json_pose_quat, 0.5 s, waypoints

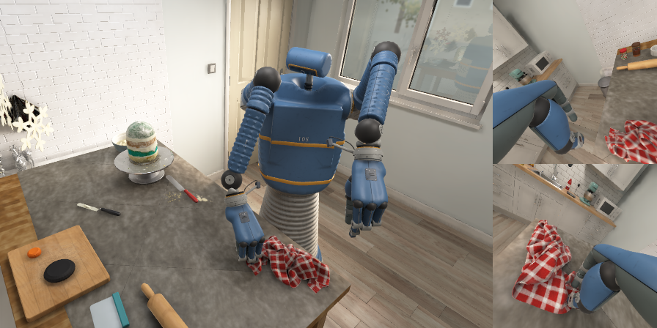R 768 -242 27, 1 0 -100, 88 47 1, 5, tips 26 52 198, 29 97 200, 11 70 120, -18 65 107. L 840 88 285, 0 0 -100, -100 0 0, 19, tips 27 -43 198, 28 -106 200, 11 -70 120, -18 -65 106. Camera 1649 -243 960, -86 -3 -50, -6 100 5
{"right": {"position": [0.768, -0.242, 0.027], "rotation": [0.002, 0.515, 0.857, 0.002], "gripper": 0.005, "thumb": [0.026, 0.052, 0.198], "index": [0.029, 0.097, 0.200], "middle": [0.011, 0.070, 0.120], "ring": [-0.018, 0.065, 0.107]}, "left": {"position": [0.840, 0.088, 0.285], "rotation": [0.000, 0.707, -0.707, -0.001], "gripper": 0.019, "thumb": [0.027, -0.043, 0.198], "index": [0.028, -0.106, 0.200], "middle": [0.011, -0.070, 0.120], "ring": [-0.018, -0.065, 0.106]}}

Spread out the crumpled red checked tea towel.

{"right": {"position": [0.765, -0.242, 0.023], "rotation": [0.000, 0.516, 0.857, -0.001], "gripper": 0.000, "thumb": [0.026, 0.061, 0.198], "index": [0.030, 0.085, 0.201], "middle": [0.010, 0.070, 0.120], "ring": [-0.018, 0.064, 0.106]}, "left": {"thumb": [0.027, -0.044, 0.197], "index": [0.027, -0.106, 0.200], "middle": [0.011, -0.070, 0.119]}}
